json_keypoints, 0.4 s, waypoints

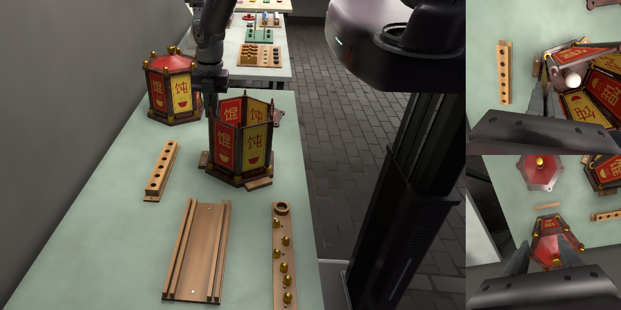R 497 -437 318, 1 0 -100, 3 100 0, 55. L 428 -105 177, 0 0 -100, -100 6 0, 9. Base. Camera 324 734 646, 4 -80 -59, -100 -6 1
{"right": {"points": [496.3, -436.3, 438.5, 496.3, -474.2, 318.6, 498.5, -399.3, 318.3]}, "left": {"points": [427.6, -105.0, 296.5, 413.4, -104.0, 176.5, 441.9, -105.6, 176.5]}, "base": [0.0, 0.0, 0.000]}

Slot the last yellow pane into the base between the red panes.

{"right": {"points": [496.4, -436.2, 438.5, 496.3, -474.1, 318.6, 498.6, -399.2, 318.3]}, "left": {"points": [422.9, -104.7, 282.5, 410.0, -103.8, 162.5, 435.7, -105.3, 162.5]}, "base": [-0.1, 0.2, 0.000]}
